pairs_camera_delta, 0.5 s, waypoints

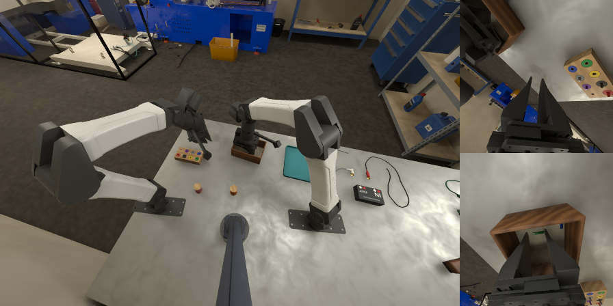R 115 -12 751, 1 55 84, -36 78 -51, 31. L -91 -51 667, 28 10 96, -89 40 22, 18. Camera 633, 0 -56 -83

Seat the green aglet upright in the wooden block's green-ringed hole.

R: position x=+4 y=-3 z=-20 rotation rx=+0.6 ry=+8.4 rz=+12.2 grip=-4 | L: position x=+40 y=-14 z=-29 rotation rx=+0.2 ry=+7.2 rz=-20.5
